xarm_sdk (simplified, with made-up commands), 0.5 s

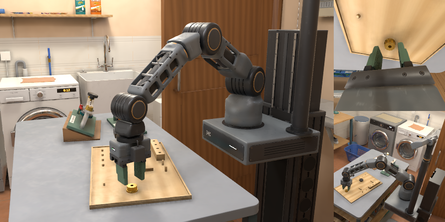R 575 241 51, 0 0 -100, -97 -25 0, 41. Base. Camera 804 1060 439, -36 -90 -24, -93 38 0
arm.set_servo_cartesian([575.2, 241.3, 50.6, -180.0, -0.2, -75.3])
arm.set_gripper_position(366)
base.move(0.0, 0.0, 0.0)

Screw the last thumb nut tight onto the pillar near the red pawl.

arm.set_servo_cartesian([576.4, 241.0, 47.9, -179.8, -0.1, -75.5])
